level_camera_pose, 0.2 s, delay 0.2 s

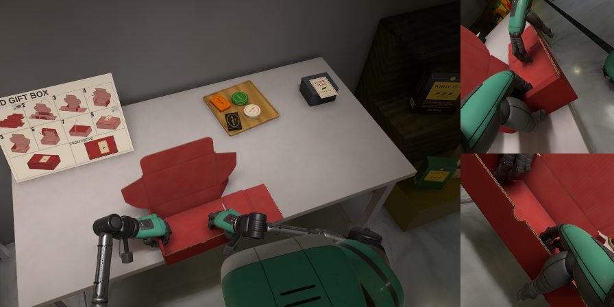R -9 1160 578, -4 100 3, -74 -5 68, 92, tips 16 -8 124, 20 95 125, 4 103 124, -12 95 122, -28 96 106. L -204 1141 543, 8 100 3, -90 8 -42, 4, tips 16 -36 123, 19 -54 125, 4 -55 125, -12 -60 121, -27 -58 109. Base. Camera 1174, 1 78 62, 100 -1 0
R498790394496600503426495568092t500500500i500500500m500500500r500500500l500500500 L449785386508600503410508458004t500500500i500500500m500500500r500500500l500500500 B500500500

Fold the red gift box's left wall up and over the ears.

R498794395501600499426501567092t499500500i501502501m501499501 L449786386496600498409496458000t503471487i501516493m500509495r500501500l500502500
